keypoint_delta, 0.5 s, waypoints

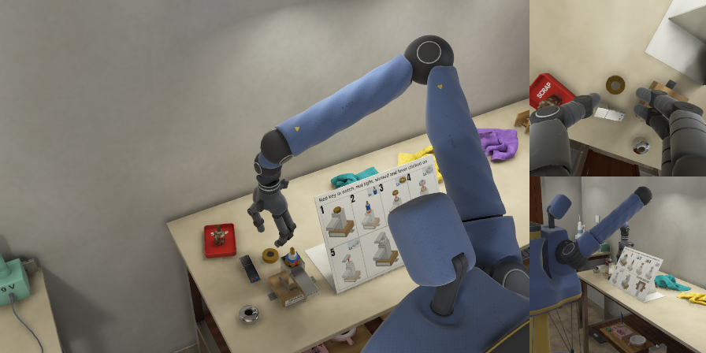R -6 1203 1175, 1 100 -1, 76 -2 -65, 56, tips 0 -40 176, 15 39 178, -15 39 178. Camera 1316, -1 64 77, 100 2 0

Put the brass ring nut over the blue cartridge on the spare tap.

R496588504485498490512501514t500500500i500500500m500500500
